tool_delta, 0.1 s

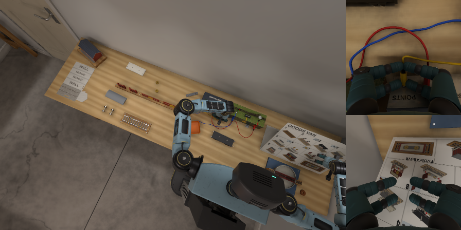R 926 1116 8, 44 88 18, -84 34 41, 21, tips 19 -19 109, 19 19 109, -19 19 109, -19 -18 109. L 341 1275 320, 0 100 0, -89 0 45, 0, tips 19 6 110, 19 -8 110, -19 -11 107, -19 12 107. Base. Camera 1294, 1 97 25, 100 -1 0

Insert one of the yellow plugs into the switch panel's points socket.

R500500500500500500500t500500500i500500500m500500500r500500500 L499500500500501500516t500509499i500491499m500494502r500505502 B500500500
